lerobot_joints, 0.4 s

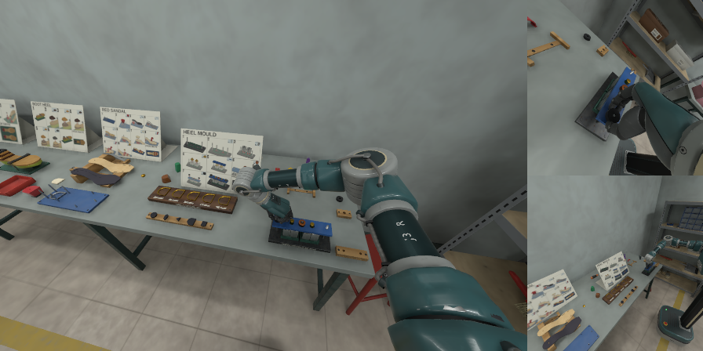R joints 89 16 -113 83 -97 103 -14, 532 -91 104, 1 -1 -100, -16 -99 1, 23, tips 15 27 124, 24 64 126, 7 66 125, -9 41 57, -21 41 52. Torso joints 737. Base. Camera 138 -7 666, 75 -5 -66, -7 -100 0
{"j1.pos": 89.1, "j2.pos": 16.3, "j3.pos": -113.1, "j4.pos": 82.6, "j5.pos": -97.4, "j6.pos": 103.2, "j7.pos": -13.6, "grip.pos": 24, "thumb_x.pos": 15.1, "thumb_y.pos": 27.0, "thumb_z.pos": 124.4, "index_x.pos": 23.9, "index_y.pos": 64.2, "index_z.pos": 125.6, "middle_x.pos": 6.5, "middle_y.pos": 65.7, "middle_z.pos": 125.2, "ring_x.pos": -9.4, "ring_y.pos": 41.0, "ring_z.pos": 57.2, "little_x.pos": -21.4, "little_y.pos": 40.8, "little_z.pos": 52.2, "t1.pos": 736.8, "forward.pos": 0.0, "left.pos": 0.0, "turn_left.pos": 0.0}

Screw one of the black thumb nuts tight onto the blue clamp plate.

{"j1.pos": 87.1, "j2.pos": 14.4, "j3.pos": -111.9, "j4.pos": 62.8, "j5.pos": -71.4, "j6.pos": 103.8, "j7.pos": 17.9, "grip.pos": 8, "thumb_x.pos": 17.1, "thumb_y.pos": 44.5, "thumb_z.pos": 119.5, "index_x.pos": 22.9, "index_y.pos": 55.1, "index_z.pos": 122.7, "middle_x.pos": 5.6, "middle_y.pos": 56.7, "middle_z.pos": 122.1, "ring_x.pos": -10.4, "ring_y.pos": 42.0, "ring_z.pos": 56.2, "little_x.pos": -21.2, "little_y.pos": 41.0, "little_z.pos": 52.0, "t1.pos": 738.1, "forward.pos": 0.1, "left.pos": 0.1, "turn_left.pos": 0.0}
